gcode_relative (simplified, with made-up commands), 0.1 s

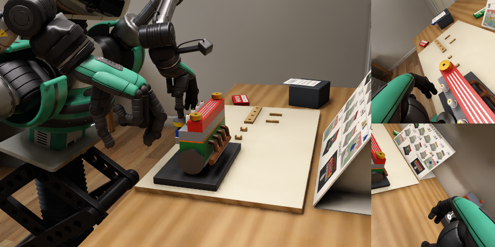R 458 -399 1031, 1 1 -100, 87 50 1, 43, tips 15 18 124, 24 76 126, 6 76 125, -10 40 66, -21 39 60. L 397 -6 950, -1 0 -100, 1 -100 0, 50, tips 15 -14 124, 24 -79 125, 6 -79 125, -10 -40 66, -22 -39 59. Base. Camera 759 -907 1256, -35 87 -34, 93 36 -6

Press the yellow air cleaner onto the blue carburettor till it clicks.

T1 G91 G1 X0.0 Y0.0 Z0.0 A0.0 B0.0 C0.0 S43.2
T2 G91 G1 X0.7 Y-0.4 Z-3.0 A0.0 B0.0 C0.0 S49.1
